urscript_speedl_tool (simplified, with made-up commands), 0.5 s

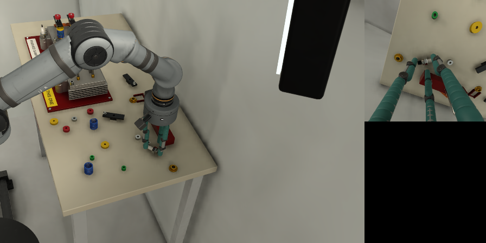R 51 920 810, 0 100 0, -100 0 -7, 45. Base. Camera 1808, 10 70 71, 99 -15 0

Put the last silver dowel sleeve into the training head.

speedl(in_tool([0.000, 0.002, 0.037, 0.00, -0.01, -0.01]), a=5)
rq_move(166)
set_base([0.000, 0.000, 0.000])
